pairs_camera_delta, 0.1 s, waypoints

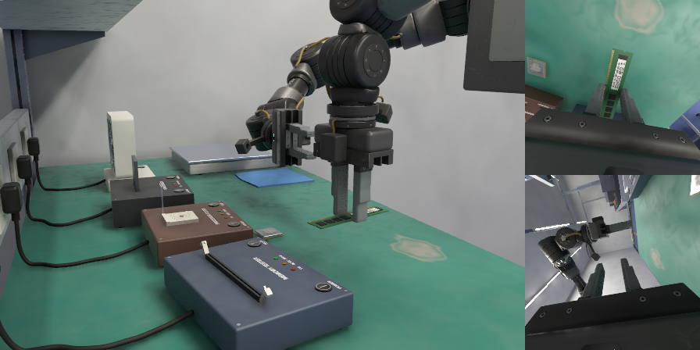R 85 -56 872, 37 21 -90, 0 97 22, 30. L 126 50 687, 2 97 22, 56 18 -81, 29. Camera 294, -1 -97 -23

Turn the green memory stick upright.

R: position x=-1 y=+0 z=+0 rotation rx=+0.3 ry=+0.0 rz=+0.1 | L: position x=+12 y=-12 z=-13 rotation rx=+0.3 ry=+17.7 rz=+3.4 grip=-9
